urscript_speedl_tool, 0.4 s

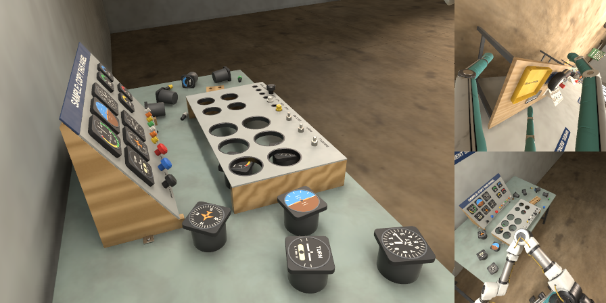R 510 381 225, 13 67 -73, 12 -74 -66, 175, tips 0 -96 199, 83 48 200, -83 48 200. Base. Camera 1392, -4 53 85, 100 8 0

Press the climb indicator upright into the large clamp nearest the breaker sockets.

speedl(in_tool([-0.125, -0.154, -0.156, 0.35, -0.39, 0.71]), a=5)
rq_move(0)
set_thumb([0.000, 0.000, 0.000])
set_index([0.000, 0.000, 0.000])
set_middle([0.000, 0.000, 0.000])
set_base([0.000, 0.000, 0.000])
